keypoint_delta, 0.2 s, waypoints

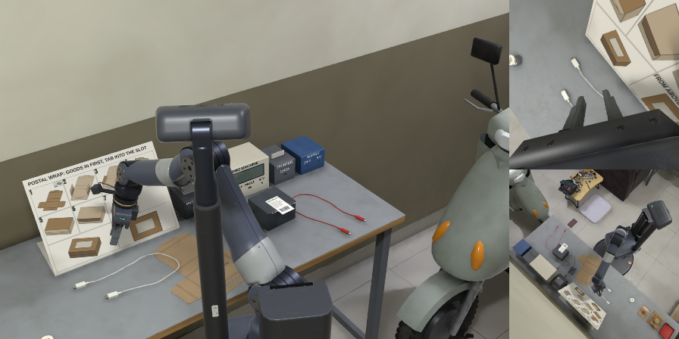R -430 1108 1399, -34 94 -7, -19 1 98, 34. Base. Camera 1241, -1 53 85, 100 2 0

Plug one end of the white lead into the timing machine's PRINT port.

R460512477502498498494498487 B500500500
